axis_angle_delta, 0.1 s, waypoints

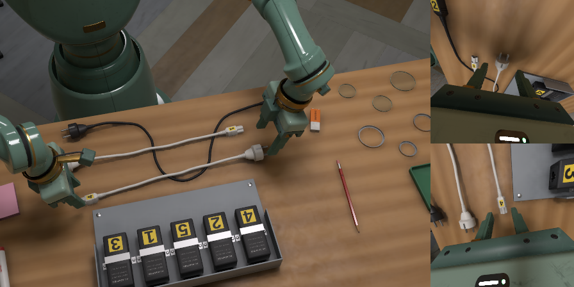R 623 -174 846, 1 24 -97, 100 -7 0, 38. L 670 240 873, -4 -27 -96, 99 -13 0, 60. Camera 1150 -121 1768, -48 24 -84, 41 91 2

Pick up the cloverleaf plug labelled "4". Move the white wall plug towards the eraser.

right position: 0.0 0.0 0.0; rotation: 0.05 -0.69 0.73 0.5
left position: 0.2 0.0 0.0; rotation: 0.47 -0.88 0.13 0.6
